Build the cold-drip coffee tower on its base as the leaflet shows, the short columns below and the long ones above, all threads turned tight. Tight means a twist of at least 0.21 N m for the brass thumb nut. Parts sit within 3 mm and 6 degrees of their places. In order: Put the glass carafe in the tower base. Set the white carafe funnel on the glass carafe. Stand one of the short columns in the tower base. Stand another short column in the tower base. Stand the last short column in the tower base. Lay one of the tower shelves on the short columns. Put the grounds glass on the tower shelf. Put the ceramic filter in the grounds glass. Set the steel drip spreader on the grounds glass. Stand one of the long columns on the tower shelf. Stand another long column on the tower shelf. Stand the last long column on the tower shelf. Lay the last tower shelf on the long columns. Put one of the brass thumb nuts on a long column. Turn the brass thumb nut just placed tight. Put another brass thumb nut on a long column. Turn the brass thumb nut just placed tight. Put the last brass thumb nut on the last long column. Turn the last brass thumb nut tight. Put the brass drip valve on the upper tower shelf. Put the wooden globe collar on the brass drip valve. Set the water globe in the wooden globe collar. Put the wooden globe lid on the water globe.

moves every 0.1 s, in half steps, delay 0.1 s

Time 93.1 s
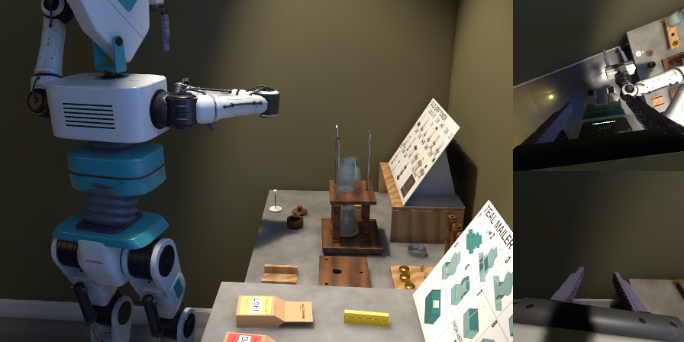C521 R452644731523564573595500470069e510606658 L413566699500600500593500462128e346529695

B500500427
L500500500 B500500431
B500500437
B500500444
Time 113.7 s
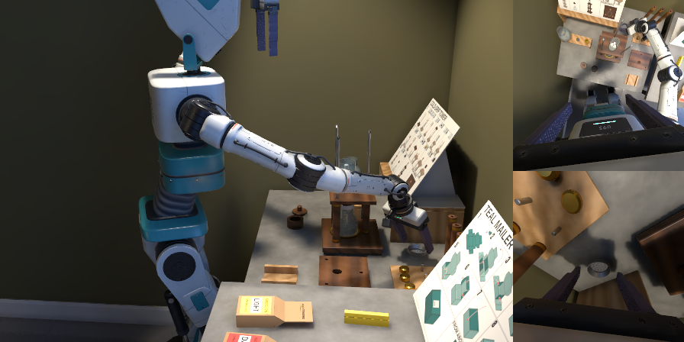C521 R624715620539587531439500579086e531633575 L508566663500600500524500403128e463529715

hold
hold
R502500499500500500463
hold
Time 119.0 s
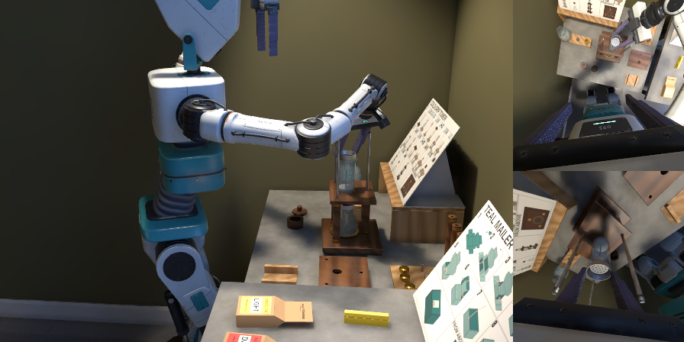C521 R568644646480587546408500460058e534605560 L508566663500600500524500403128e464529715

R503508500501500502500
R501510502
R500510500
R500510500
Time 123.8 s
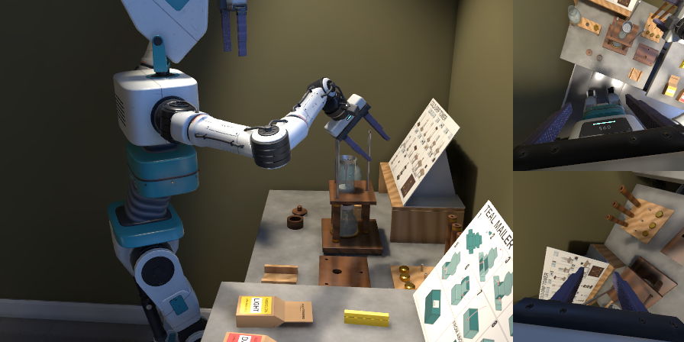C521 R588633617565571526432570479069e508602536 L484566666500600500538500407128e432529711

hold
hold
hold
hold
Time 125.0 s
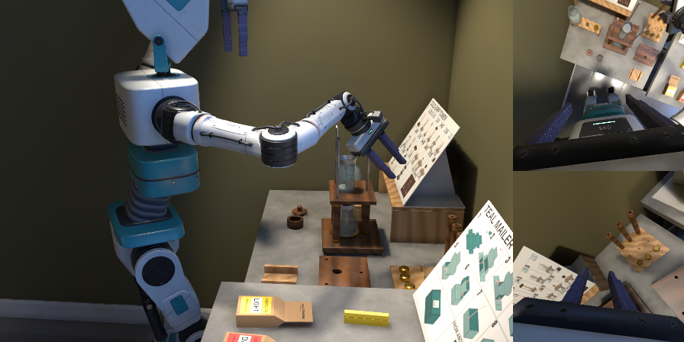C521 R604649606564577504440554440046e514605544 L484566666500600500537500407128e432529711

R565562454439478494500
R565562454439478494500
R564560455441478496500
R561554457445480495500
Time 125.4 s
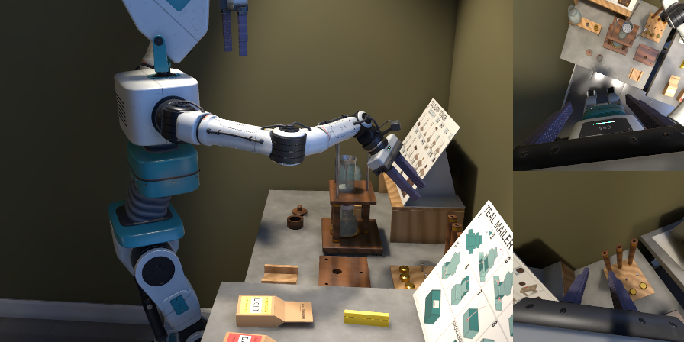C521 R618663595567572482454522414046e519608556 L484566666500600500537500407128e432529711

R556550464453484496500
R546540471469488496500
R534530478485494497500
R519516488
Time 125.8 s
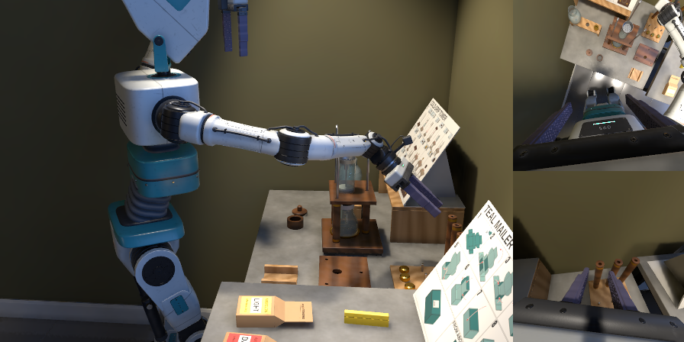C521 R628672589570565471462500408046e522612565 L484566666500600500537500407128e432529711

R506506498499498498500
hold
hold
hold
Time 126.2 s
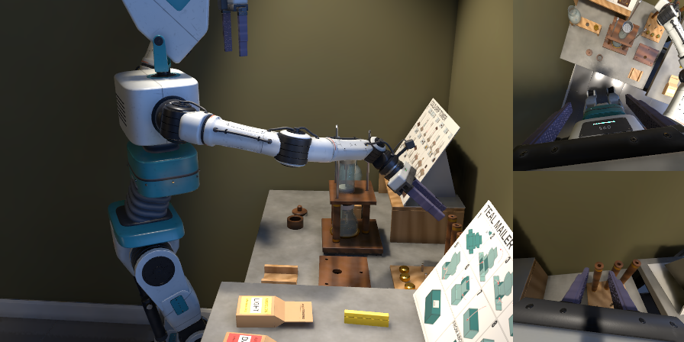C521 R629673588571564471463500407046e522613565 L484566666500600500537500407128e432529711

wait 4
R501500502
hold
hold
hold
R512514496
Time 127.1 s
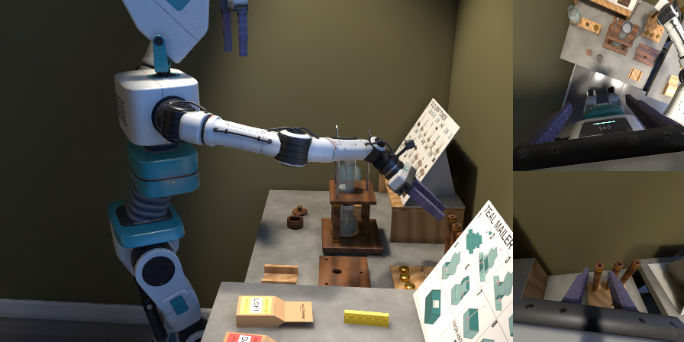C521 R629673589571564471463500407046e522613565 L484566666500600500537500407128e432529711

R523528490
R527536489
R530534489
R527532492
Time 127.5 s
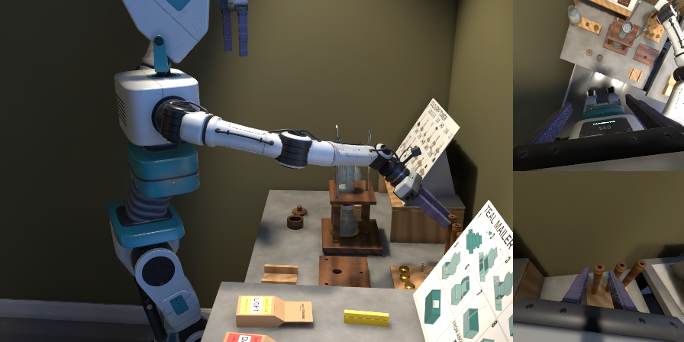C521 R635680586571564471462500407046e523616572 L484566666500600500537500407128e432529711

R522528493
R513516494
hold
R500500500
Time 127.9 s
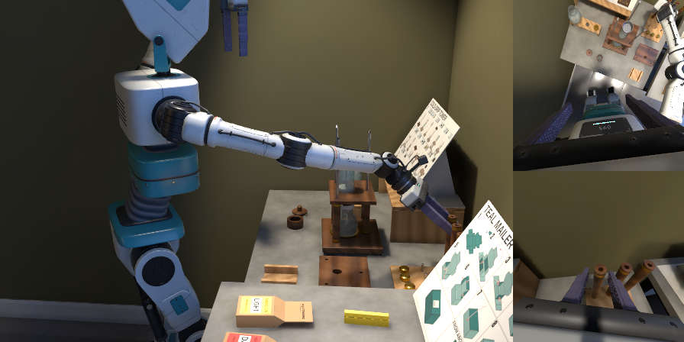C521 R638683585571564471463500407046e523619578 L484566666500600500537500407128e432529711

R500500500500502500467
hold
hold
hold
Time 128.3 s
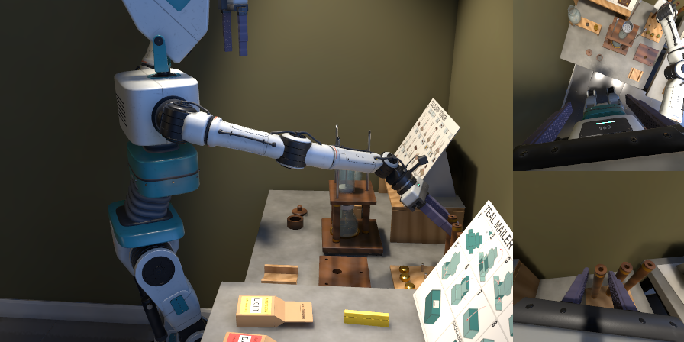C521 R638684585571564471462500408046e523619579 L484566666500600500537500407128e432529711

hold
hold
hold
hold
R500472500
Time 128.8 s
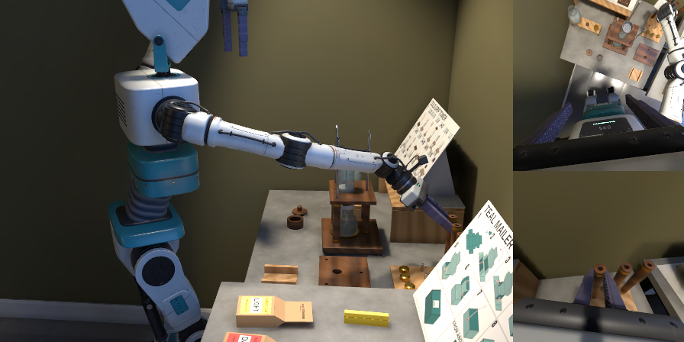C521 R638683585571564471462500408022e523619579 L484566666500600500537500407128e432529711

R498444501
R493424508e506454465
R487416516
R472412532
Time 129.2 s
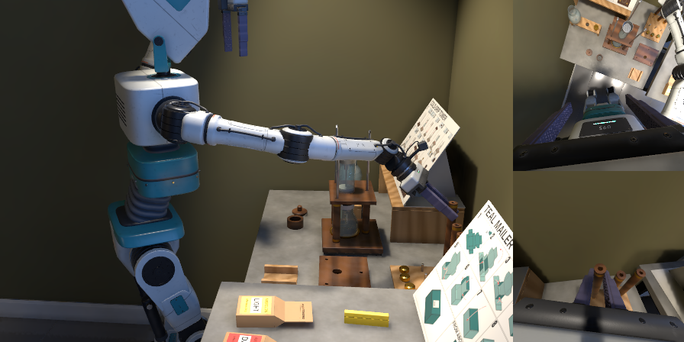C521 R636668587571564471462500408022e524611572 L484566666500600500537500407128e432529711

R456410550
R449410558500500500500
R447410559
R449408561
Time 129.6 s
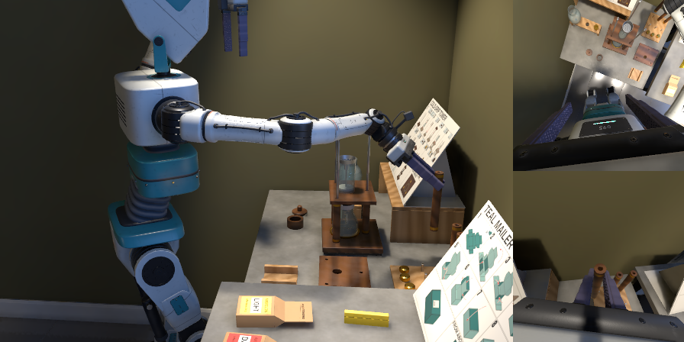C521 R626649598571564471462500407022e523602567 L484566666500600500537500407128e432529711

R449408561500498500500
R447410562
R449410561e504452528
R450408562
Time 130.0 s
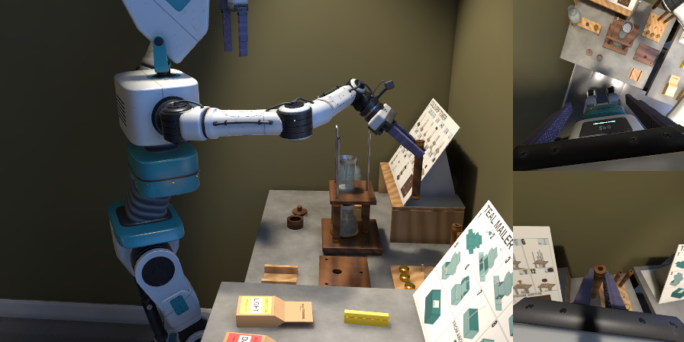C521 R615629611572564472463500407022e524593569 L484566666500600500537500407128e432529711

R447408562
R447410562
R449410561
R449410561501498502500
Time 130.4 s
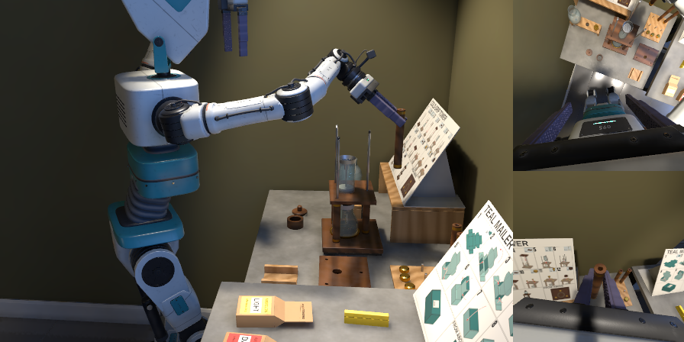C521 R604609625572564472463500407022e523583578 L484566666500600500537500407128e432529711

R449410558
R451414554
R456424550
R465442543
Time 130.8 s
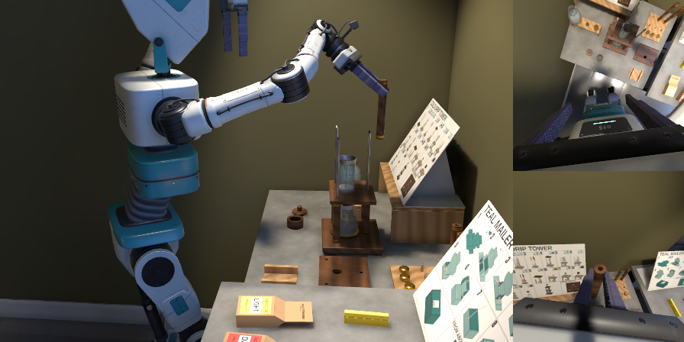C521 R593591637571565473464501407022e521574589 L484566666500600500537500407128e432529711

R474462531
R483490521
R492512509
R498514504
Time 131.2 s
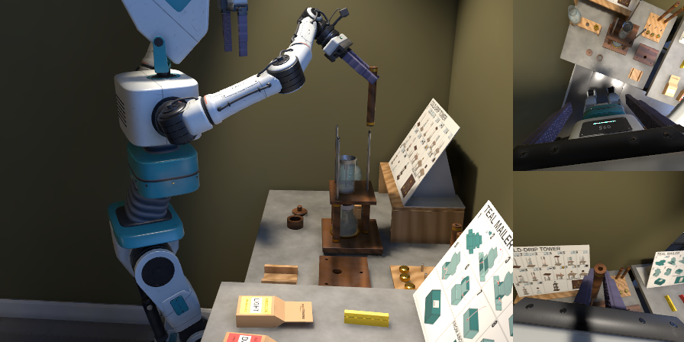C521 R589587642572564473464501407022e520571593 L484566666500600500537500407128e432529711

hold
hold
hold
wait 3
R498502501497500500500
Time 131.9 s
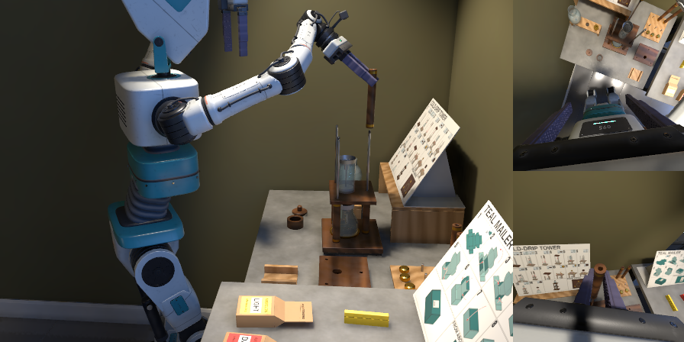C521 R589588642572564473464501407022e520572593 L484566666500600500537500407128e432529711

R498504501
R498506501499500498500
R499508498
R500510497
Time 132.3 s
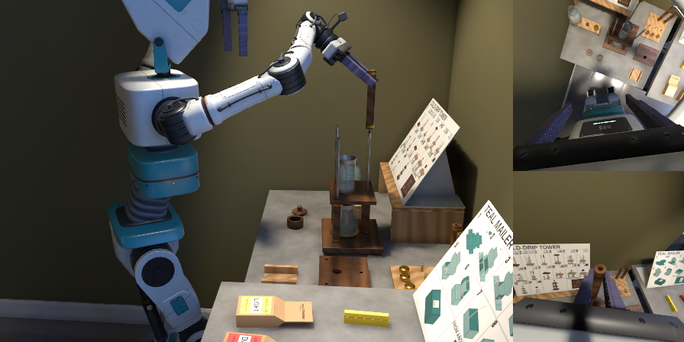C521 R588589642572564472464500407022e520572593 L484566666500600500537500407128e432529711

R502510499
R500510500
R500510500
R500510500
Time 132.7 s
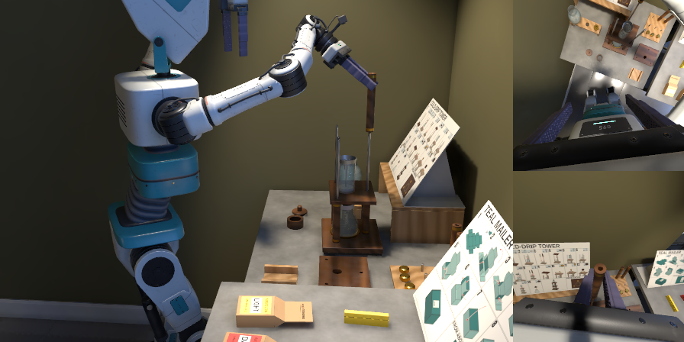C521 R589591642572564472464500407022e521574593 L484566666500600500537500407128e432529711

R500510500
R500508500
hold
hold
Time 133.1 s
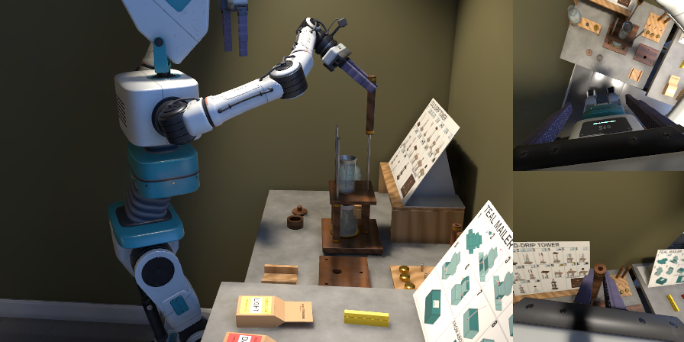C521 R589593642572564472464500407022e521574592 L484566666500600500537500407128e432529711

hold
R500526500e504506492
R500556500
R500580500
R500594500
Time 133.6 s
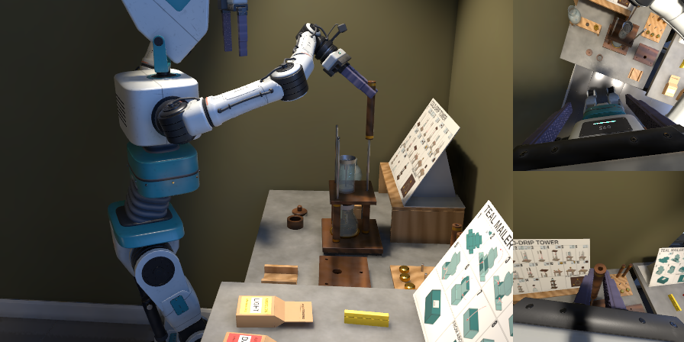C521 R589601642572563472464500407022e523579590 L484566666500600500537500407128e432529711

R500600500
R500600500
R500598497
R500594500
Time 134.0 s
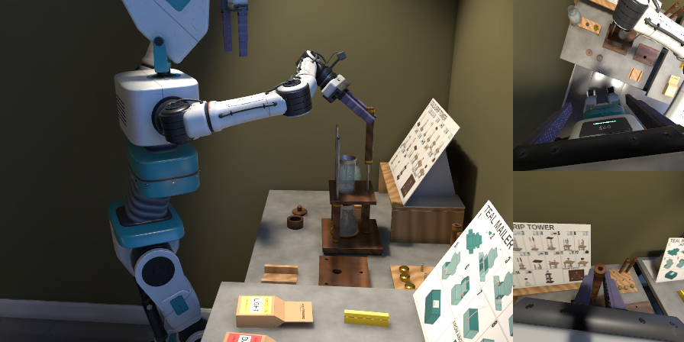C521 R589623642572563472464500407022e525590588 L484566666500600500537500407128e432529711

R500578500
R500560500
R499540498
R500526500e500502500
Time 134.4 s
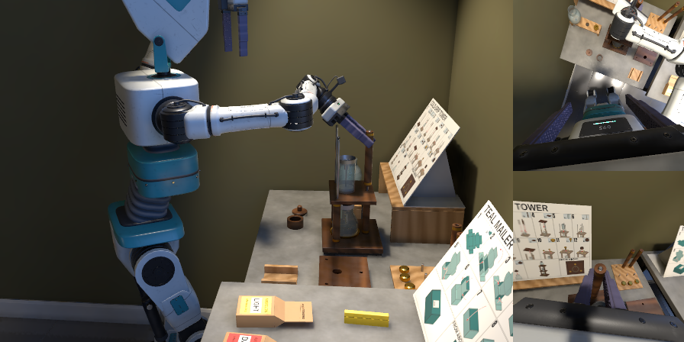C521 R589638642572564472464500407022e526597587 L484566666500600500537500407128e432529711

R500512500e500496500
R500502500
hold
hold
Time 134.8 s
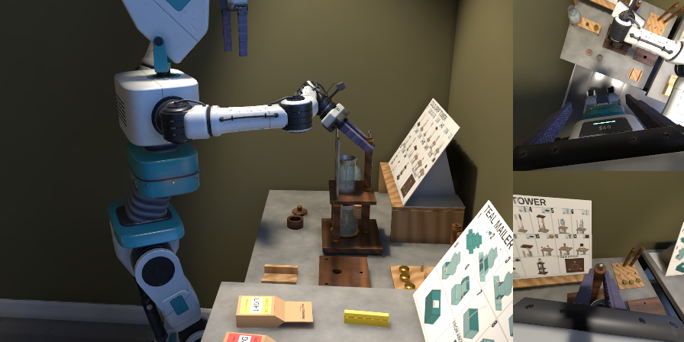C521 R589640642572563472464500407022e525597587 L484566666500600500537500407128e432529711

R500502500498500501516
hold
hold
R499502498500500500500
hold
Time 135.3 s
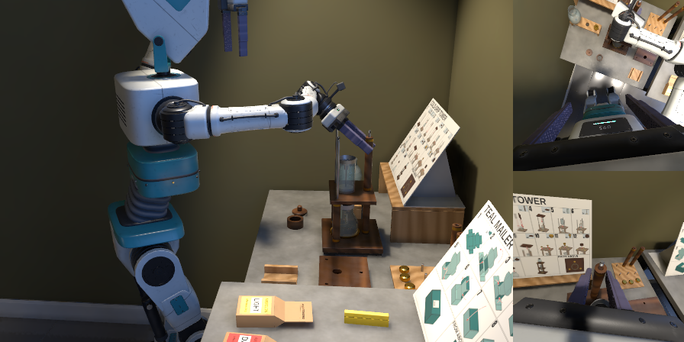C521 R588641642572563472464499407038e525597587 L484566666500600500537500407128e432529711

R500500500
hold
hold
R475490510
R451480518
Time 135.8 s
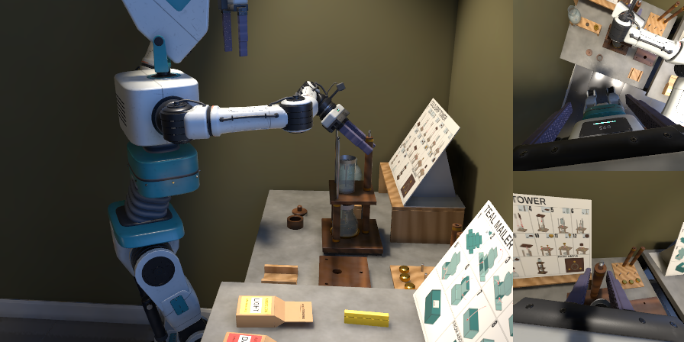C521 R586640643572563472464499407038e525596588 L484566666500600500537500407128e432529711

R444474516
R450470501e499476498
R472462471500498500500e495444468
R496456437e492440435
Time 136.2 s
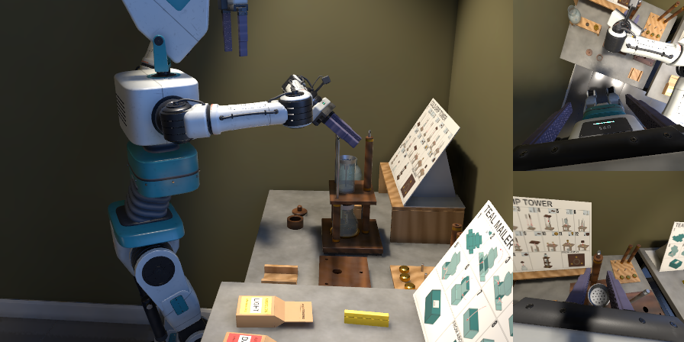C521 R577633642573563473465500406038e525590586 L484566666500600500537500407128e432529712

R513458410501496502500e487460406
R525468399500494503509e483486394
R542496398500492503500e477504393
R557526401500492500500
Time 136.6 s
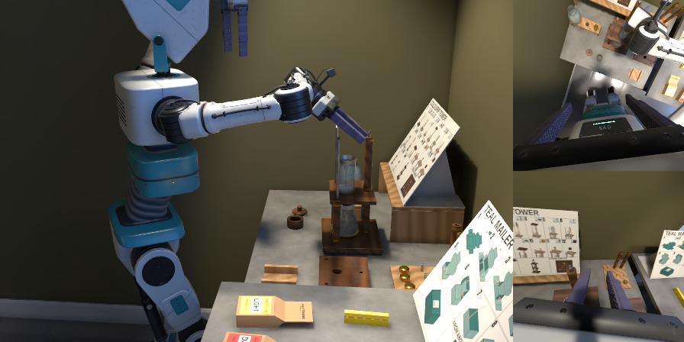C521 R582627622573564476470500405038e521585564 L484566666500600500537500407128e432529712

R568548408500492500500
R570562417500490500500
R570572424500490500500
R571576429500490500500
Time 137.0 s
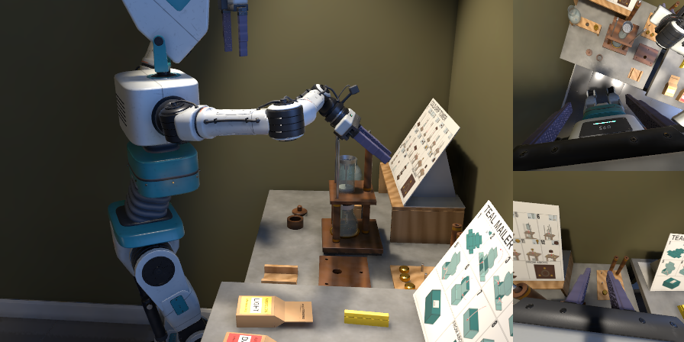C521 R597640603574564482476500403047e515593547 L484566666500600500537500407128e432529712

R572576430500492500500
R572576430500492500500
R571576432502490499500
R571576432502490499500e497522492
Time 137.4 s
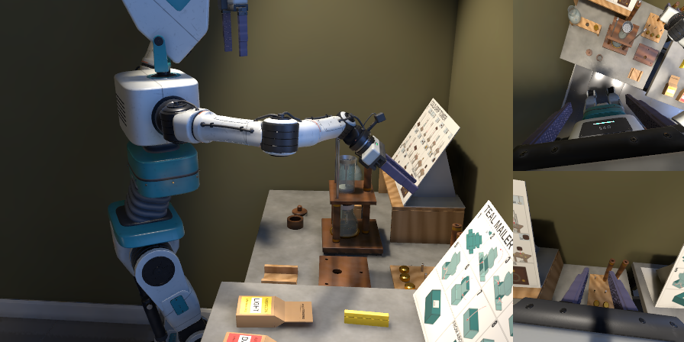C521 R612657588575565486482500402047e512600542 L484566666500600500537500407128e432529711

R567572437500492500500e500518503
R559562446500494500500e507522512
R545550457502496499500e508518514
R532534470e508512514
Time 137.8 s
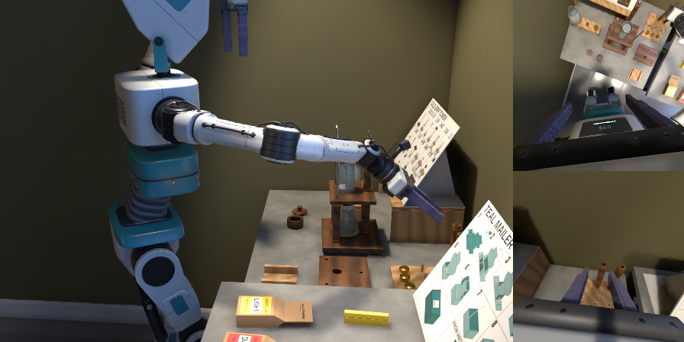C521 R625670575576565490487500401047e513604544 L484566666500600500537500407128e432529711

R516518485e503508508
R506506498
hold
hold
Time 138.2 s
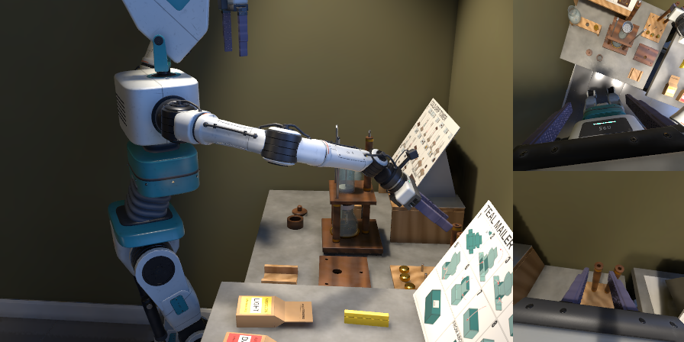C521 R627673573576564490487500401047e514605545 L484566666500600500537500407128e432529712

hold
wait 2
R513514500
R524528499
R529536498
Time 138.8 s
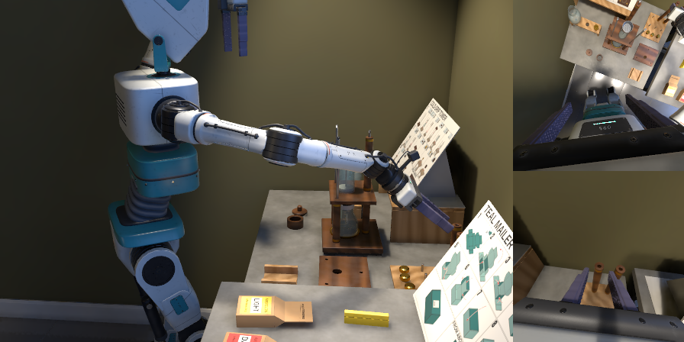C521 R630676573576564490487500401047e515606548 L484566666500600500537500407128e432529712

R528534496
R528530496
R523528497
R513516500
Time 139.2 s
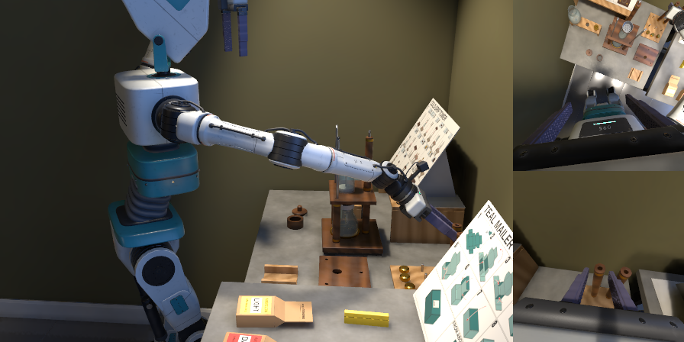C521 R636683572576564490487500401047e519611555 L484566666500600500537500407128e432529712

hold
hold
R500500500499498498467
hold
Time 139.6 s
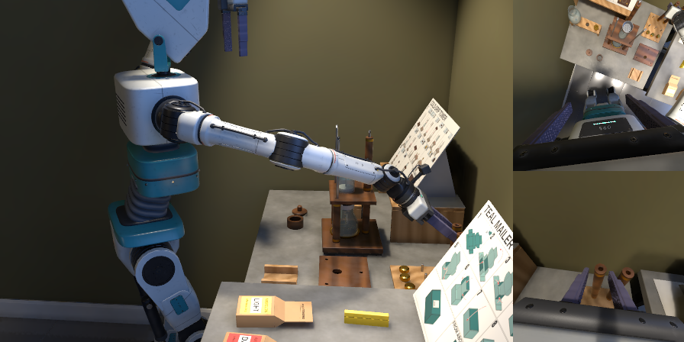C521 R636683572576564491488500401047e519612556 L484566666500600500537500407128e432529712

hold
hold
hold
hold
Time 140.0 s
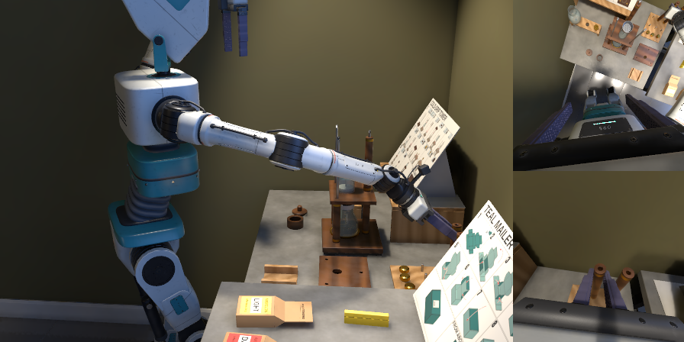C521 R636683572576564491488500401023e519612556 L484566666500600500537500407128e432529712

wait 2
R500472500
R500444500
R492426506
R481420515501502502500
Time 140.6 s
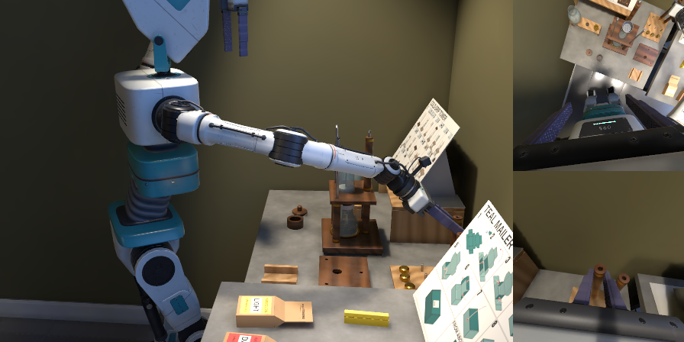C521 R635674573576564491488500401023e518607552 L484566666500600500537500407128e432529712

R462418530
R443418545500502500500
R433418550500506500500
R431418552498508501500e490464485
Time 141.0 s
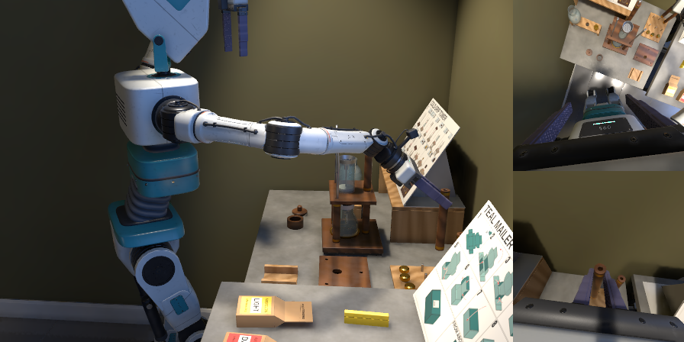C521 R624656581576564489485500401023e514599544 L484566666500600500537500407128e432529712

R432420553498508501500e496464495
R432420553501508502500e497466500
R431420552501508502500e499466506
R430418553500508500500
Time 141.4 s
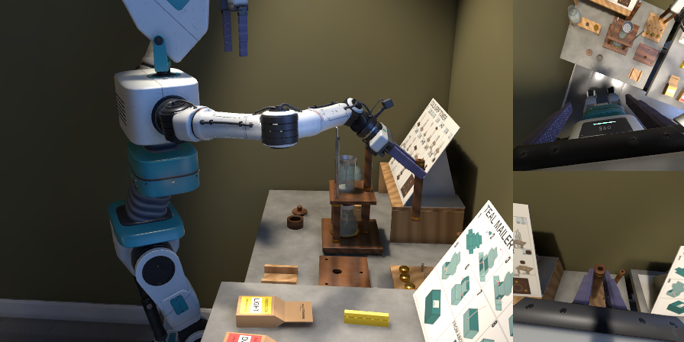C521 R609638592575564485480500402023e513592543 L484566666500600500537500407128e432529711

R430418553500508500500
R431420554498508501500
R431420554500510503500
R431420554501510502500
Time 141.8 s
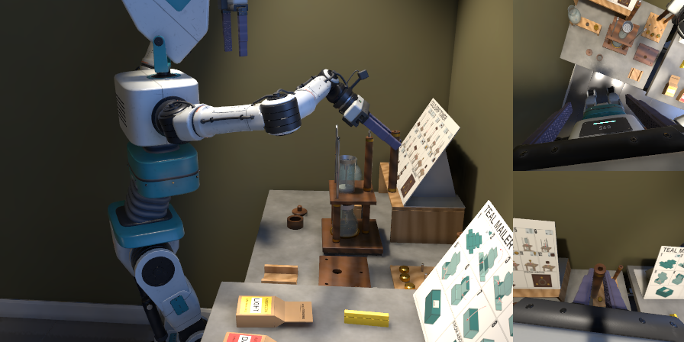C521 R594620604574564480474500403023e514584549 L484566666500600500537500407128e432529711

R430418553500508500500
R430418553500508500500
R429420556500508500500e502436557
R429420556500508503500e487412558
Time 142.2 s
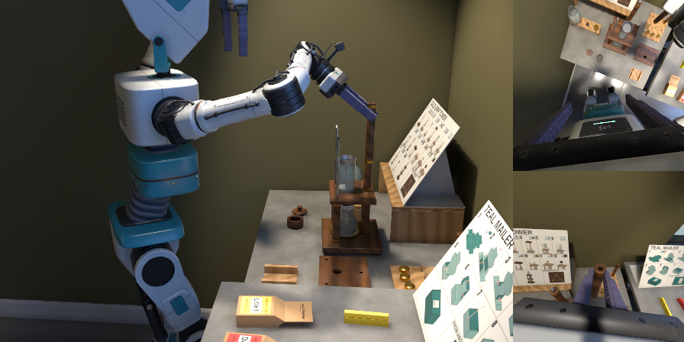C521 R579602615573564476469500405023e516573559 L484566666500600500537500407128e432529711

R434422552500506503500e472402555
R439430545500504500500e462408548
R448448538500504500500e464428538
R461466531e471448531
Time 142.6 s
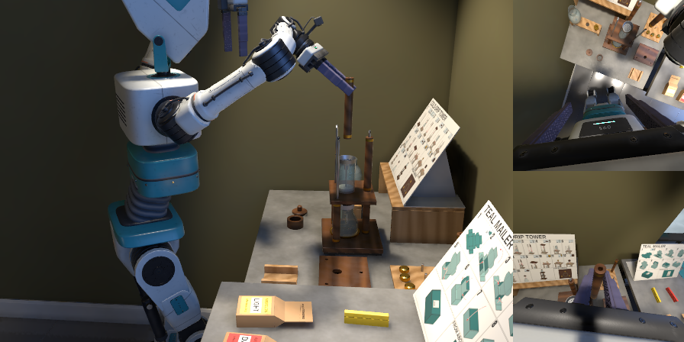C521 R566588625572564473465500406023e509554569 L483566666500600500537500407128e432529711

R476492519e482472516
R489512509e491488505
R497514502
hold
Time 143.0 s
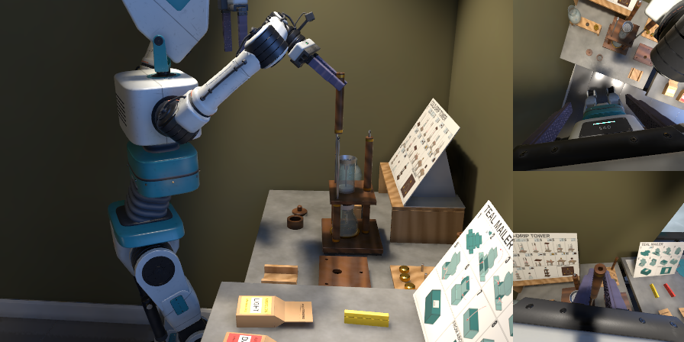C521 R562588628572564473465500406023e506550572 L484566666500600500537500407128e432529711

hold
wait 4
R500502500
R500506500503500500500e495494497
R500508500e490490497
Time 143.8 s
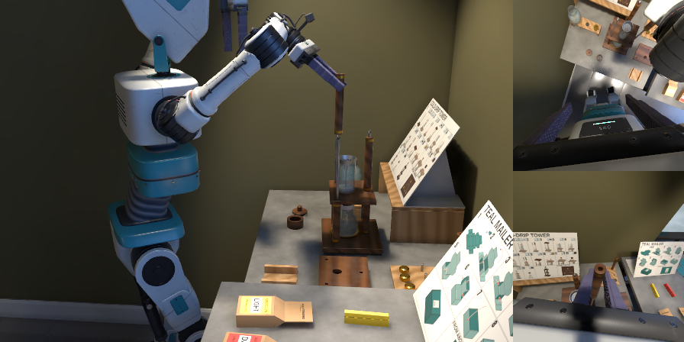C521 R562588628571565473465500406023e506550571 L484566666500600500537500407128e432529712

R500508500e492490499
R498510501e496494501
R498508501
R500510500
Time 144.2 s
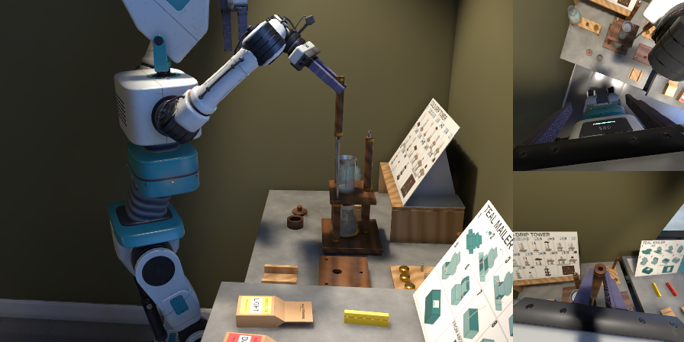C521 R562590628572565473465501406023e505548571 L484566666500600500537500407128e432529712

R500512500
R501514502
R500510503
R498506501
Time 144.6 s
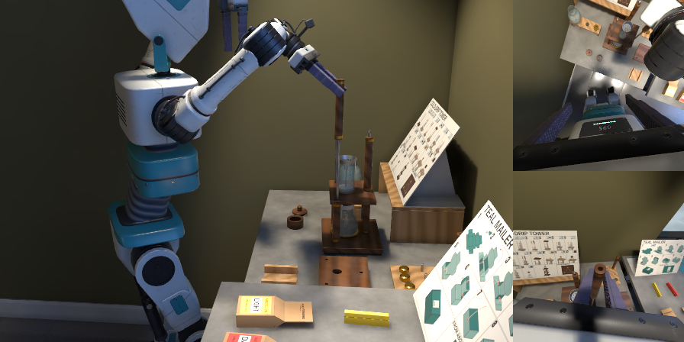C521 R563593628571565473464500407023e506549571 L484566666500600500537500407128e432529712

hold
hold
hold
R501530502
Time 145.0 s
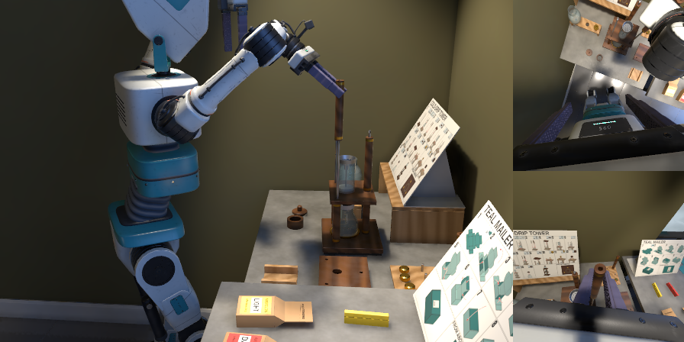C521 R562593628572564473465500406023e506549571 L484566666500600500537500407128e432529712

R498558501
R498580501
R500592503e521528504
R501600502e522530508
